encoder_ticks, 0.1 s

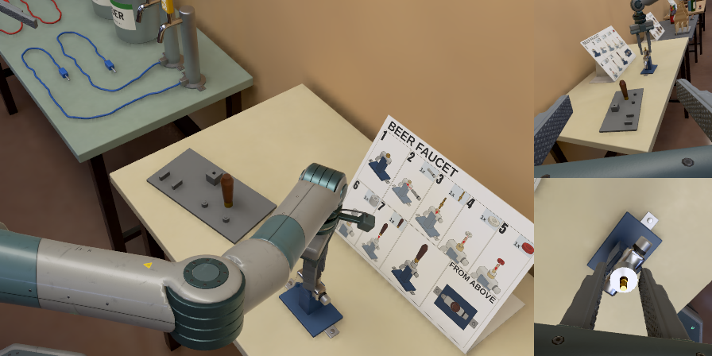R joints 92 53 -106 81 -86 75 88, 662 -439 122, 0 0 -100, -87 -49 0, 40. L joints -22 50 43 124 129 -69 122, 408 357 329, 43 -89 -16, -90 -42 -9, 128. Torso joints 807. Base. Camera 143 -991 1209, 40 55 -73, 81 -59 0
3095,2650,839,2970,1064,2906,3049,40,1798,2613,2534,3464,3519,1261,3437,128,807,0,0,2048

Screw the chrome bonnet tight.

3097,2649,836,2969,1067,2906,2673,40,1798,2613,2534,3464,3519,1261,3437,128,807,0,0,2048
